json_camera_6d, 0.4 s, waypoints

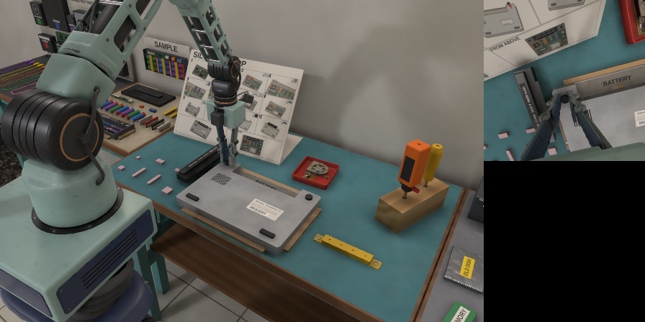R -41 -14 1175, 2 82 57, 81 32 -49, 19. Base. Camera 709, -2 -83 -56
{"arm": {"position": [-0.041, -0.014, 1.175], "rotation": [0.583, -0.469, 0.663, 0.812, 0.318, -0.489], "gripper": 0.019}, "base": [0.000, 0.000, 0.000]}

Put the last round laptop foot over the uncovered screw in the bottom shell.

{"arm": {"position": [-0.041, -0.009, 1.178], "rotation": [0.583, -0.469, 0.663, 0.812, 0.318, -0.489], "gripper": 0.013}, "base": [0.000, 0.000, 0.000]}
